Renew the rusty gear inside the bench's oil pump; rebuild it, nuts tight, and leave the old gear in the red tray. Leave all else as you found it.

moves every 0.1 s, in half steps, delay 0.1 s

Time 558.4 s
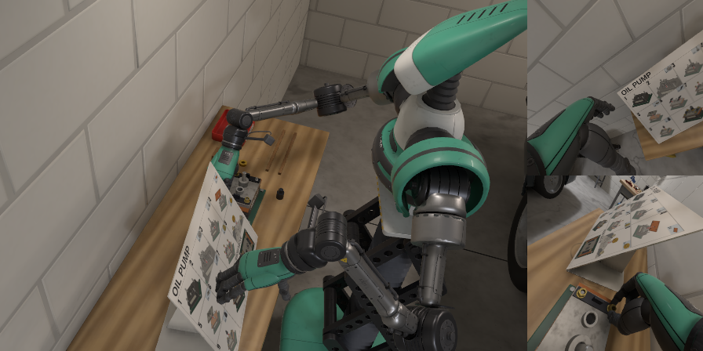C542 R501763520501600502456502410000t513536623i516559625m507544564r490542557l479541552e576718587 L518698389500600500600500492096t515512623i521394624m504394625r487393622l472396602e600708379

R501500497498620501500
R501502497499622503500
R501500497499612503500t504511497i501490497
R499500498499570503500t502503499i500498499
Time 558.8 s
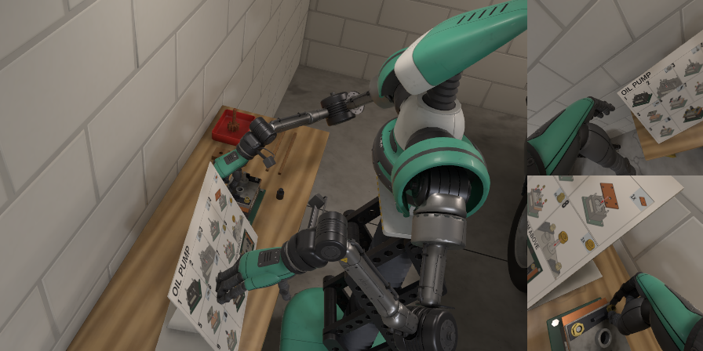C542 R501763520501600501404501472000t512536623i517558624m507545563r490543556l478542551e584725587 L518698389500600500600500492096t515512623i521394624m504394625r487393622l472396602e600708379

R499500498501528502500t501499500i500501500
Rt501499500i500502500
R502502499498502501500t501499500i500502500
R500502500498502501500
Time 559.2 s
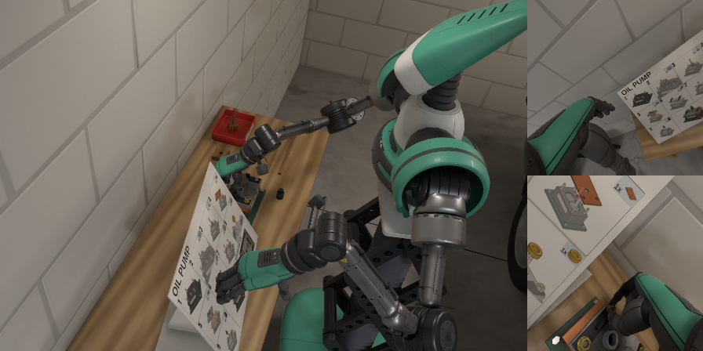C542 R501763520501600501400501492003t512534623i517560624m507545563r490543556l478542551e584728581 L518698389500600500600500492096t515512623i521394624m504394625r487393622l472396602e600708379

hold
R499500498
Rt502499500
R500500500498488501500
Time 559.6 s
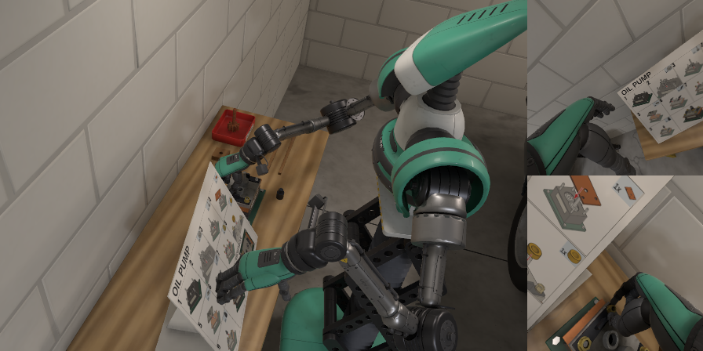C542 R501763520501600501400501493004t511534623i517561624m507545563r490543556l478542551e584728581 L518698389500600500600500492096t515512623i521394624m504394625r487393622l472396602e600708379

R502502499498450501500
R502502499500416500500t502500500
R501500502500398500500i500499500
R501500504498394501500
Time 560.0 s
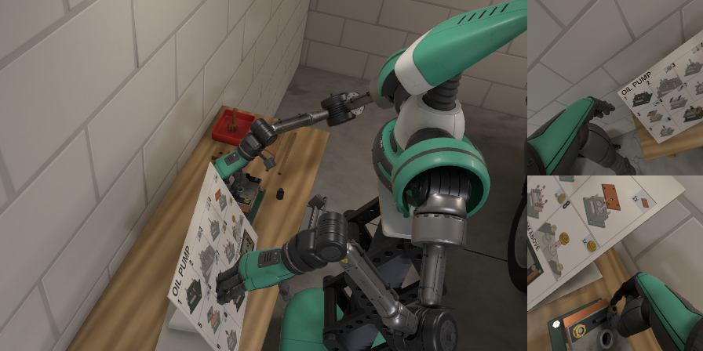C542 R501763520501600502411502455004t514534623i517561624m507545563r490543556l478542551e584725586 L518698389500600500600500492096t515512623i521394624m504394625r487393622l472396602e600708379

R499500506498394501500
R498500504497396499500
R498498501497394499500t499500500
R500498500497394499500
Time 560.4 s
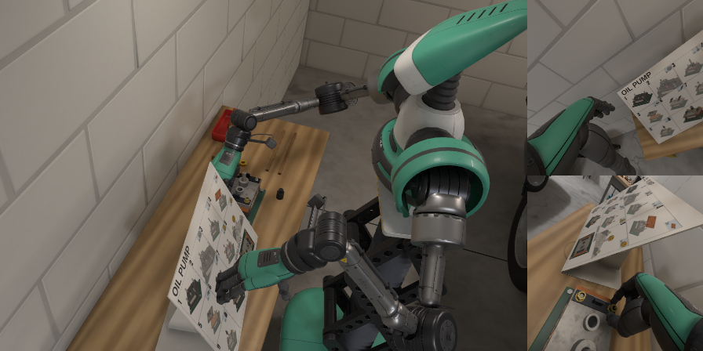C542 R501763520501600502464502407005t514533623i517561625m507545563r490543556l478542551e577717590 L518698389500600500600500492096t515512623i521394624m504394625r487393622l472396602e600708379

R500498500497394499500
R500496500498394501500
R498496501500394500500
R498498501500406500500t501498501i498501500m500499511r500498510l501497508
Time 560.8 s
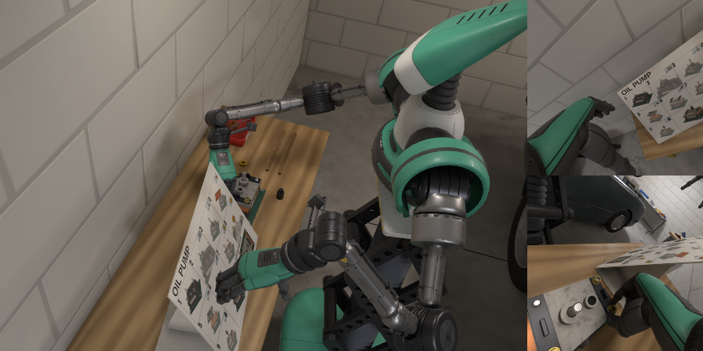C542 R501763520500600500537500407006t513532623i517562625m507545563r490543556l478542551e565711578 L518698389500600500600500492096t515512623i521394624m504394625r487393622l472396602e600708379

R501498502500444500500t502506499i500493498m500499509r500498508l501498507
R502500503t503514496i502485495m500500505r500499504l501499503
Rt503518494i503482494m500500497r500500497l501500498
R502500503502516499500t503512496i502490496r500500497l501500497
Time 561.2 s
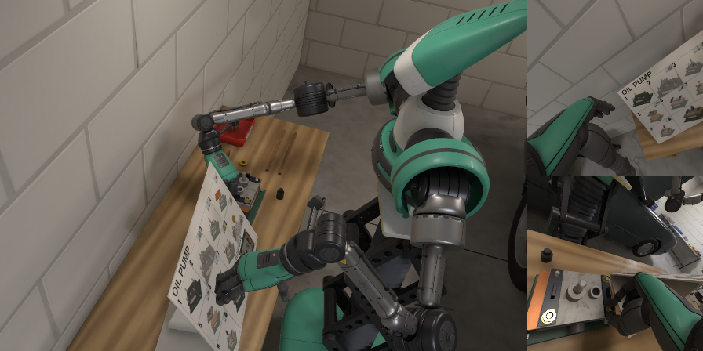C542 R501763520501600500566500425001t514535623i516558624m507544571r490541563l479540557e557704566 L518698389500600500600500492096t515512623i521394624m504394625r487393622l472396602e600708379

R501500502502558499500i502490497m500500497r500500497l500500498
R501502502500598500500t504514496i502488496m500500497r500501497l500500498
R503500501500620500500t504516495i502486495m500500497l500501498e578552605
R504500502500624500500m500500497r500501497l500501498
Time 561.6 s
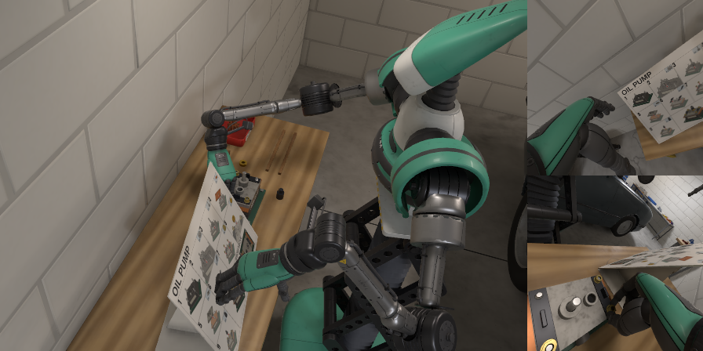C542 R501763520501600501527501404001t514535623i517558624m507544567r490541559l479539554e563710575 L518698389500600500600500492096t515512623i521394624m504394625r487393622l472396602e600708379

R503502501498624501500t503517494i502484494m500500497l500501498
R503502498498620501500m500501498r500501498e574540545
R502500496499618503500e566548514
R501500497499620503500t504516494m500501499r500501499l500501499
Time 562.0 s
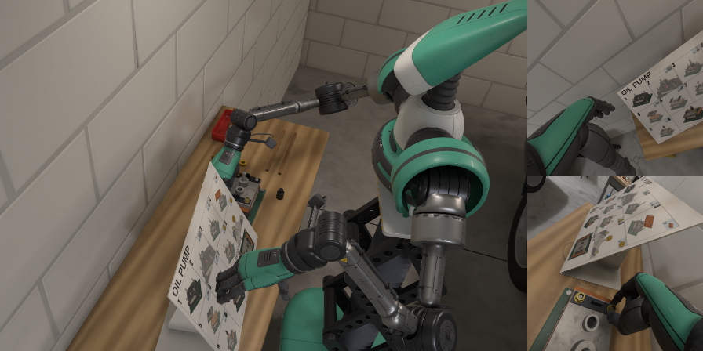C542 R501763520501600501446502416000t513536623i516558624m507544563r490542557l478541552e577717590 L518698389500600500600500492096t515512623i521394624m504394625r487393622l472396602e600708379

R501502497499622503500
R501500497498616501500t504513496i502488496
R499500498498578501500t502504499i501496499
R499502498499536503500t500499500i500501500l500499501
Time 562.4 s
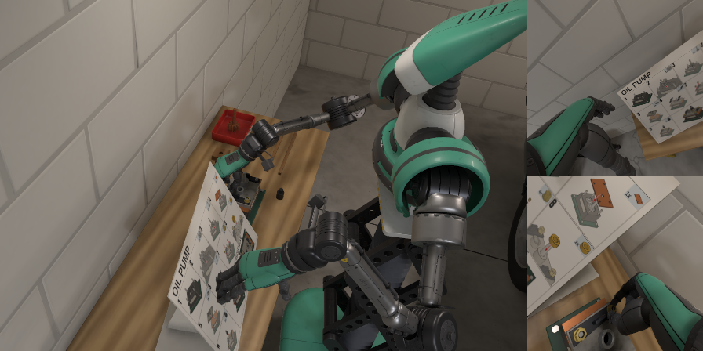C542 R501763520501600500402501480001t513536623i516558624m507545563r490543556l478542551e585727584 L518698389500600500600500492096t515512623i521394624m504394625r487393622l472396602e600708379

Rm500500501
R502502499500494500500t501499500i500502500
R502502499500452500500i500501500
R500502500500408500500
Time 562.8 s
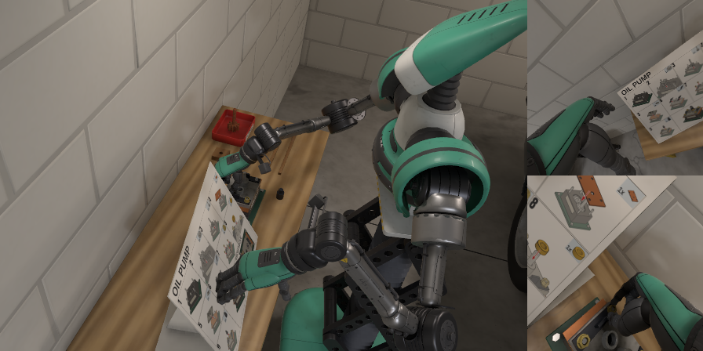C542 R501763520500600501401500483003t512534623i516560625m507545564r490543556l478541552e585728582 L518698389500600500600500492096t515512623i521394624m504394625r487393622l472396602e600708379

R499502503500386500500t501499500
R501502504498384501500
R499502506497384499500
R496500505497382499500t498499500
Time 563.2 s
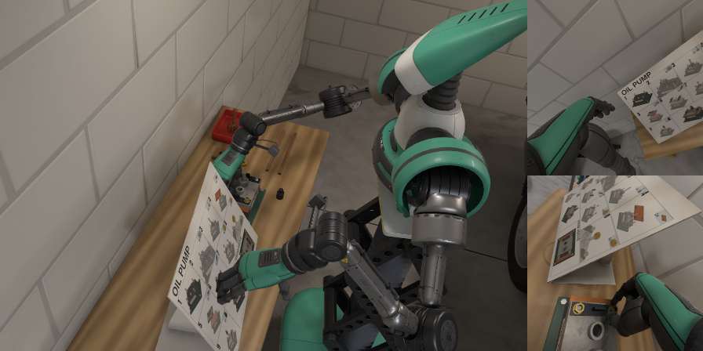C542 R502763520501600502441502419004t514533623i516561625m507545564r490543556l478541552e581720590 L518698389500600500600500492096t515512623i521394624m504394625r487393622l472396602e600708379

R497496502497380499500
R500496500497378499500
R500496500497378499500
R500498500498384501500t502499501i499502500m499499511r500498510l501498508
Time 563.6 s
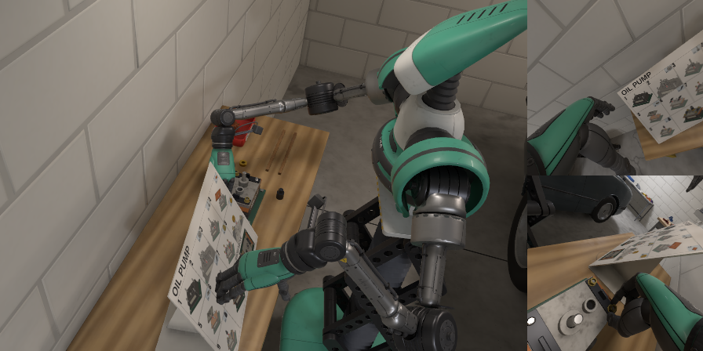C542 R501763521501600501522501402005t513533623i516561625m507545564r490543556l478541552e568713581 L518698389500600500600500492096t515512623i521394624m504394625r487393622l472396602e600708379

R500498500498422501500t502502501
Rt502503500i500495499m499499508l501499506
Rt502511497i502487497m500500499r500500499l501501499
R502498503502506499500t502515495i503483495
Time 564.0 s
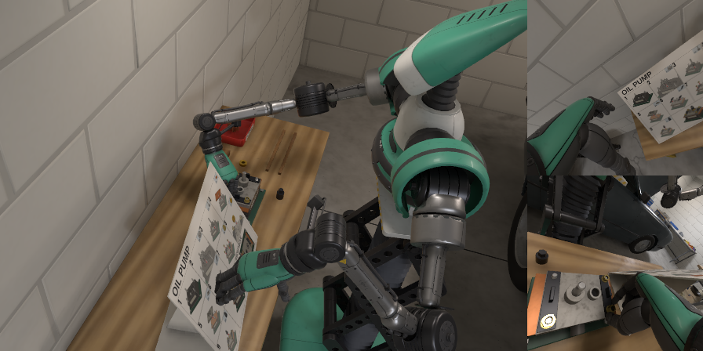C542 R501763520501600500562500422005t514533624i515564625m506543574r490540566l479539559e558706568 L518698388500600500600500492096t515512623i521394624m504394625r487393622l472396602e600708379

R502500503502544499500t502516494i503481493m500500497
R502502503502588499500t502517494m500500497r500500497l501500498
R505500504500616500500m500500497l501500498
R507500503500624500500m500500497r500500497l500500498
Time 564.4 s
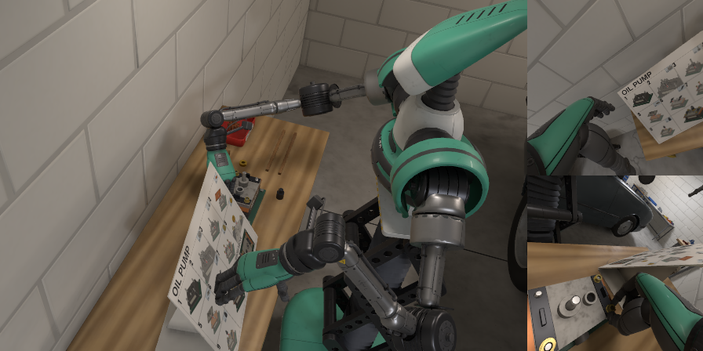C542 R500763520501600501527501404001t512535623i516559624m506543569r490540562l479539556e563710575 L517698389500600500600500492096t515512623i521394624m504394625r487393622l472396602e600708380

R506498501498624501500t506516494i503485494m500500497r500500497l500500498
R504498499498620501500
R505498497498618501500i503484494m500500497r500501497l500501498
R504498495498616501500t507514495l500501498
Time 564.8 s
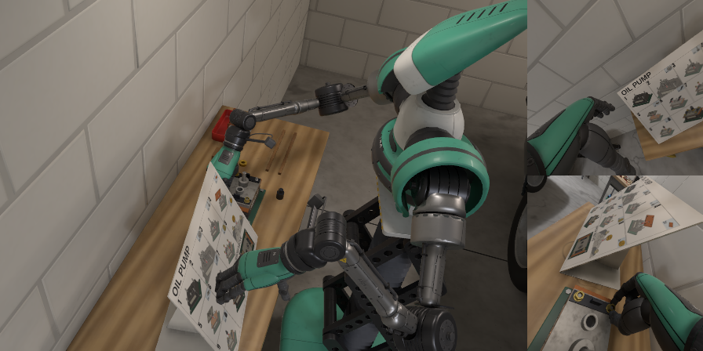C542 R501763521501600502446502416000t510538622i517559624m506543566r490540559l479540554e577718589 L518698389500600500600500492096t515512623i521394624m504394625r487393622l472396602e600708380

R504500495498616501500
R504500495498620501500i501486495m500501499
R504500495499594503500t504507498i500494498
R503500493501550502500t501500500i500501500m500500501l500500501
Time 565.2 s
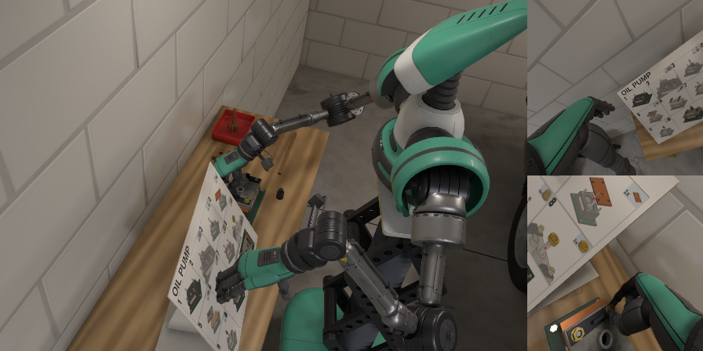C542 R501763521501600500402501481000t509537622i516557624m506544564r490541557l479541552e584725586 L518698389500600500600500492096t515512623i521394624m504394625r487393622l472396602e600708380

R503500493500516500500t501499500i501502500m500499501
R501500494500504500500t501499500
hold
hold
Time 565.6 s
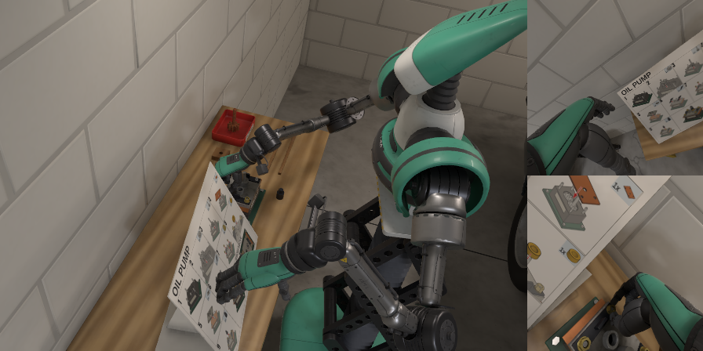C542 R501763520500600501400501493001t508535622i517560624m507543565r490541557l478541553e584728582 L518698389500600500600500492096t515512623i521394624m504394625r487393622l472396602e600708379

R501500497498494501500t503500500
R502500496500456500500
R503500498500416500500t504501500
R501500502500394500500t504501500
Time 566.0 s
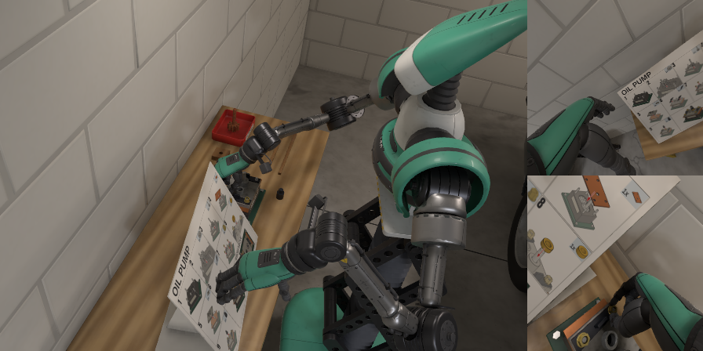C542 R501763519501600502404501474003t508534622i517560624m507543565r490541557l478541553e584727583 L518698389500600500600500492096t515512623i521394624m504394625r487393622l472396602e600708379

R501500504497388499500
R498500504497388499500t502502500
R497498502497388499500t501502500
R498496501497388499500t499501500
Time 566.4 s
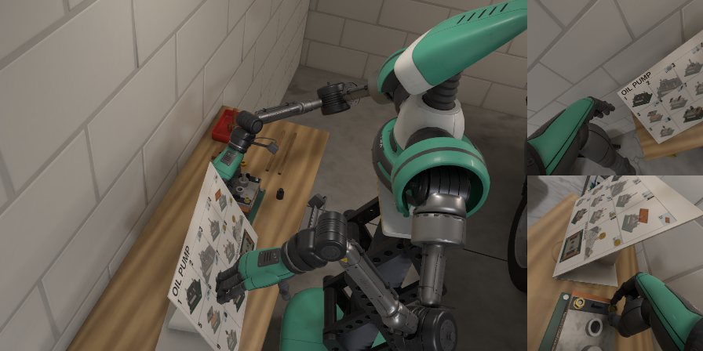C542 R501763520501600502449502414002t512534623i517560624m507543565r490541557l478541553e579718591 L518698389500600500600500492096t515512623i521394624m504394625r487393622l472396602e600708379

R500496500497388499500
R500496500497388499500t498502499
R500498500497394499500t504501500i498502500m500500509r500499509l501499507
R500498500500430500500t505507499i500495499m500500507r500499507l501499505
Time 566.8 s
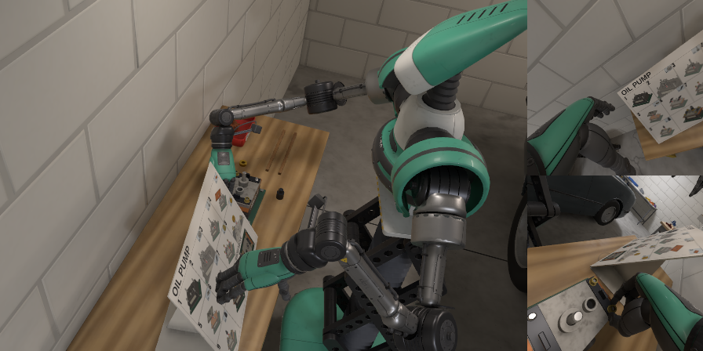C542 R501763521501600501525501403003t511534623i517561624m507543565r490541557l478540553e567712581 L518698389500600500600500492096t515512623i521394624m504394625r487393622l472396602e600708379

R500498500500472500500t505514496i501487496m500501503r499500503l500500502
Rt503517494i502484494m500500497r500500497l500500498
R504500502500508500500t502515495i502487495r500500497
R503500501500542500500t503516494i502488495m500500497r500500497l501501498
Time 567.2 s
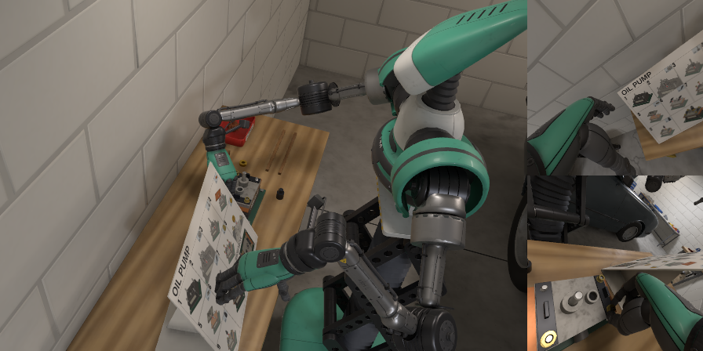C542 R501763520501600500544500410000t514536623i516558624m507543569r490540561l478540556e561708573 L518698389500600500600500492096t515512623i521394624m504394625r487393622l472396602e600708379

R502500499502580499500m500500497r500500497l501501498
R502500499500602500500t504517494i502487495m500500497l501501498
R503500498500608500500m500500497r500501498l500500498
R503498498498610501500
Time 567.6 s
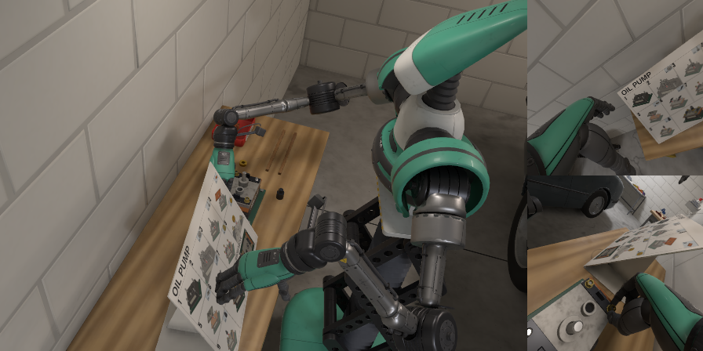C542 R501763520501600501492501400000t513536623i516558623m507543566r490540558l479541554e569713583 L518698389500600500600500492096t515512623i521394624m504394625r487393622l472396602e600708379

R502498496498610501500m500501498r499501498l500500498
R502498496498610501500
R502500496498610501500
R501498494499610503500t505516494m500501499r500502499l500501499
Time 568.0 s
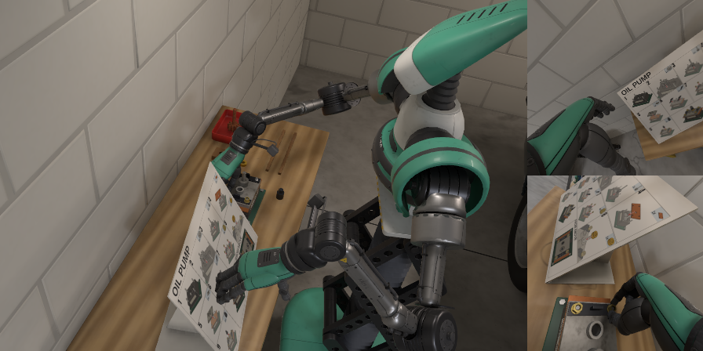C542 R501763520501600501425502433000t513536623i516559624m507544563r490541556l479541552e580718591 L518698389500600500600500492096t515512623i521394624m504394625r487393622l472396602e600708379

R499498496499602503500t505512496i502490497r500501500
R499498496499568503500t503504499i501497499
R501500497500530500500t502499500i500501500m500499501r500499500l500499501
R499500498500508500500r500499500
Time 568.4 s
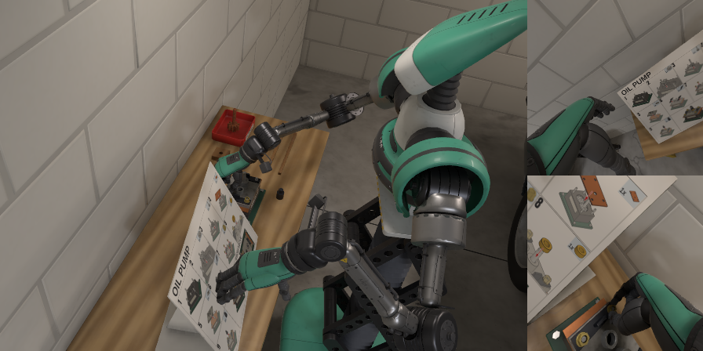C542 R501763520500600501401500485001t511536623i516559624m507545563r490542556l478542551e583725585 L518698389500600500600500492096t515512623i521394624m504394625r487393622l472396602e600708379

R499500498
hold
hold
R500500500500472500500
R500500500500440500500t503501500
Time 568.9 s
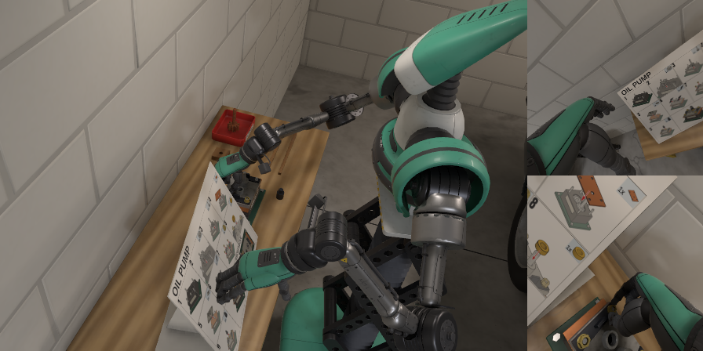C542 R501763520500600500401501486002t511535623i516560624m507544564r490541556l478540552e583726584 L518698389500600500600500492096t515512623i521394624m504394625r487393622l472396602e600708379

R499500503500412500500
R499500503500398500500
R498500504498390501500t501502500
R498500504498390501500
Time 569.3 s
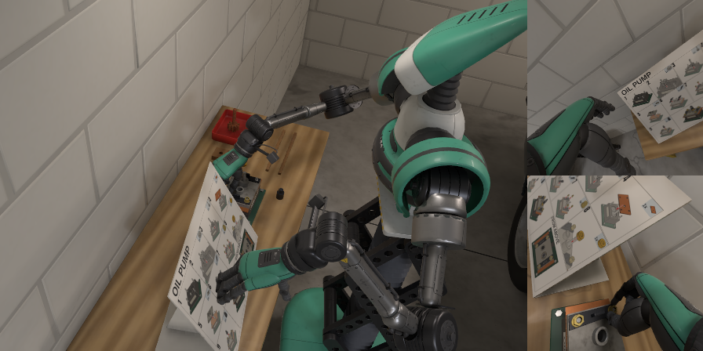C542 R502763520501600502422502437003t514534623i516561624m507544564r490541556l478540552e581720591 L518698389500600500600500492096t515512623i521394624m504394625r487393622l472396602e600708379

R498498504497394499500t499502500
R498496501497404499500t501501500i500502501m499500511r500499510l501499508
R499496498497438499500t502508498i501495499m499500509r500499508l501499506
Rt503515495i502488496m500500504r500500503l501500502
